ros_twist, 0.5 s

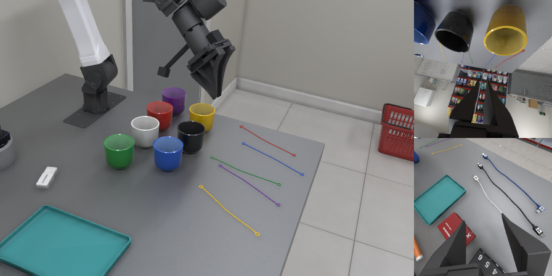R 339 -356 120, 48 50 -72, 77 -63 8, 75. L 384 317 124, 72 -20 -67, 22 97 -5, 15. Camera 681 -534 569, -29 79 -53, 92 38 8

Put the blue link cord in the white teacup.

right_twist: {linear: {x: 0.000, y: 0.000, z: 0.000}, angular: {x: 0.00, y: 0.00, z: 0.00}}
right_gripper: {position: 0.075}
left_twist: {linear: {x: 0.227, y: -0.003, z: -0.042}, angular: {x: 0.07, y: -0.07, z: -0.52}}
left_gripper: {position: 0.015}
